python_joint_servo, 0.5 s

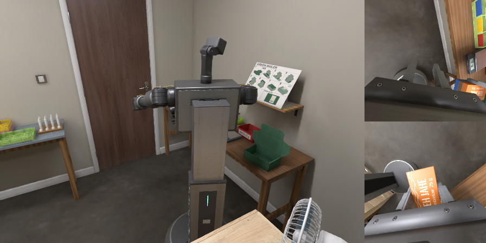R joints 77 20 -97 115 -70 -18 -84, 407 -59 151, 2 25 -97, 100 -8 0, 55. L joints 64 32 -82 118 -71 -39 -19, 476 113 149, 34 -29 -90, -8 -96 28, 40. Torso joints 853. Base. Camera -1146 207 928, 91 -6 -41, -6 -100 -1
right.servo_j([1.346, 0.345, -1.694, 2.015, -1.224, -0.308, -1.464])
right.gripper.move(0.055)
left.servo_j([1.123, 0.559, -1.440, 2.053, -1.234, -0.675, -0.333])
left.gripper.move(0.040)
torso.move(0.853)
base.move(0.000, 0.000, 0.000)

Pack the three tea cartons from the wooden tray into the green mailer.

right.servo_j([1.347, 0.346, -1.694, 2.016, -1.224, -0.307, -1.463])
right.gripper.move(0.053)
left.servo_j([1.125, 0.555, -1.441, 2.056, -1.239, -0.677, -0.325])
base.move(-0.017, 0.000, -0.028)
